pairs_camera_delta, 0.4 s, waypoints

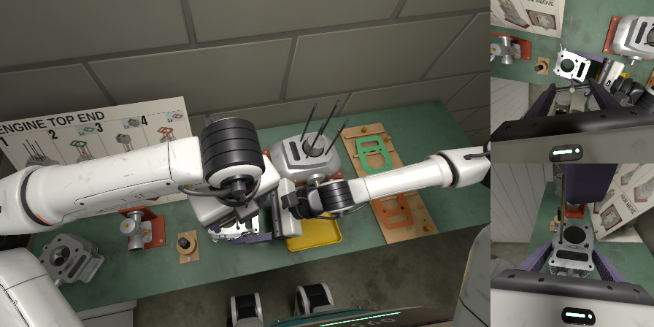R -22 146 645, -80 31 51, -6 -90 44, 98. L -17 101 496, -1 43 90, 87 -44 22, 83. Base. Camera 708, 1 -44 -90

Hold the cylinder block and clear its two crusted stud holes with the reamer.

R: position x=+0 y=-1 z=-2 rotation rx=-0.2 ry=-0.1 rz=+0.0 grip=-10 | L: position x=-1 y=+3 z=+5 rotation rx=+0.2 ry=-10.5 rz=-21.5 grip=-9 | base forward=+0 left=+0 turn_left=+0.0
